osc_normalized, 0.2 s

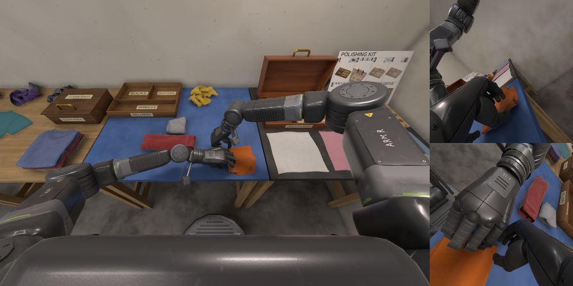R 444 -45 51, 5 -35 -94, 0 94 -35, 27, tips 15 26 124, 21 68 126, 4 68 125, -13 68 121, -27 70 109. L 348 -54 46, 8 -52 -85, -1 85 -52, 27, tips 15 -26 124, 21 -68 125, 4 -68 125, -13 -68 121, -28 -70 109. Base. Head 0 54. Camera 67 1 625, 58 0 -82, 0 -100 0

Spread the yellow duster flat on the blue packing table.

[0.047, 0.034, 0.077, 0.070, 0.012, -0.024, 0.42, 0.000, 0.000, 0.000, 0.000, 0.000, 0.000, 0.000, 0.000, 0.000, 0.000, 0.000, 0.000, 0.000, 0.000, 0.000, 0.003, 0.101, 0.092, 0.029, 0.011, 0.001, 0.44, 0.000, 0.000, 0.000, 0.000, 0.000, 0.000, 0.000, 0.000, 0.000, 0.000, 0.000, 0.000, 0.000, 0.000, 0.000, 0.000, 0.000, 0.000, 0.000, 0.000]
